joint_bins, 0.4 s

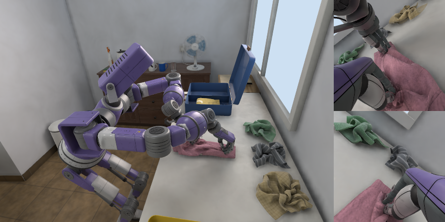R joints 129 10 -99 73 63 -67 69, 662 41 22, -2 0 -100, 100 4 -2, 0, tips 14 41 124, 21 53 127, 3 43 123, -13 47 121. L joints 131 41 -99 130 52 -83 92, 488 70 25, 1 0 -100, -100 3 -1, 0, tips 14 -44 122, 21 -56 126, 5 -56 126, -12 -50 122. Torso joints 283. Base. Camera 589 -750 690, -23 84 -49, 97 22 -7

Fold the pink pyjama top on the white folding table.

127 126 129 123 129 129 124 67 124 86 144 130 163 138 126 156 133 127 149 130 128 129 128 131 127 126 130 69 125 167 142 129 99 136 127 108 132 127 110 129 128 128 128 128
